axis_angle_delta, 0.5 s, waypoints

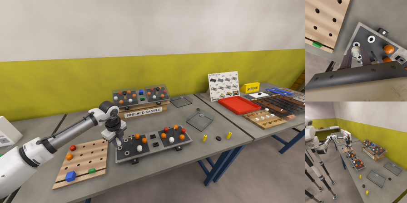R 643 51 95, 1 1 -100, 64 -76 0, 26. Base. Camera 256 -26 578, 81 -25 -53, -29 -96 0

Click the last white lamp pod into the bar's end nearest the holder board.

position: 0.3 0.0 -2.6; rotation: 0.31 0.95 0.04 0.7; gripper: 1.6
base: 0.0 0.0 0.0
